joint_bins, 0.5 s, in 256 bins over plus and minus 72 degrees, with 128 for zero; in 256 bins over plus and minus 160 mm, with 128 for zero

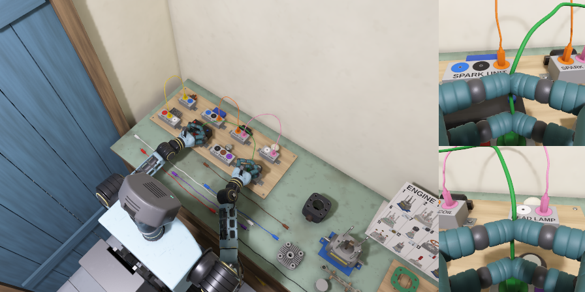R joints 9 0 -39 97 -46 -41 141, 581 4 103, 97 14 -21, 14 -99 0, 0, tips 19 -3 108, 19 6 109, -19 5 110, -19 -5 110. L joints -8 24 1 110 25 -23 88, 580 294 104, 97 -12 -20, -13 -99 0, 0, tips 19 4 109, 19 -7 109, -19 -5 110, -19 5 110. Torso joints 699. Base. Camera -43 -369 1408, 39 35 -85, 63 -77 -3

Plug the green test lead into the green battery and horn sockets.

128 127 128 126 127 129 129 0 128 128 128 128 128 128 128 128 128 128 128 128 129 128 127 126 129 129 128 0 128 128 128 128 128 128 128 128 128 128 128 128 127 128 128 128
